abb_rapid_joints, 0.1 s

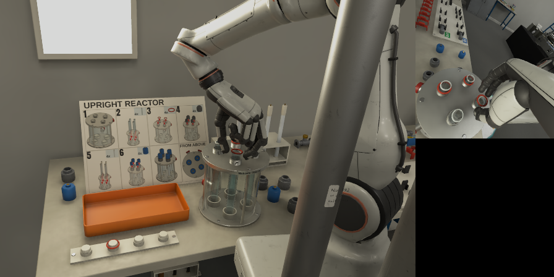R joints -37 7 111 -57 116 115, 398 146 232, 0 0 -100, -39 -92 0, 39, tips 21 37 177, 34 97 178, 9 97 178, -14 57 94, -30 55 84. Torso joints 494. Base. Camera -405 374 642, 89 -16 -42, -15 -99 7
MoveAbsJ [-36.8,6.6,111.3,-56.7,116.3,114.5], vmax, fine, tool0;
g_MoveTo 38.9;
Set_thumb [21.3,36.6,176.5];
Set_index [34.2,96.8,177.9];
Set_middle [8.9,96.8,178.0];
Set_ring [-14.1,57.1,93.7];
Set_little [-30.2,55.2,84.5];
Set_torso [493.9];
Set_base [0.0,0.0,0.0];

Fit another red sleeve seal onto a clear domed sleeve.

MoveAbsJ [-36.9,6.1,110.7,-57.6,117.8,113.4], vmax, fine, tool0;
g_MoveTo 37.9;
Set_thumb [21.4,38.0,176.5];
Set_index [33.6,95.3,177.9];
Set_middle [8.9,95.3,178.0];
Set_ring [-14.3,57.2,93.9];
Set_little [-29.8,55.2,84.5];
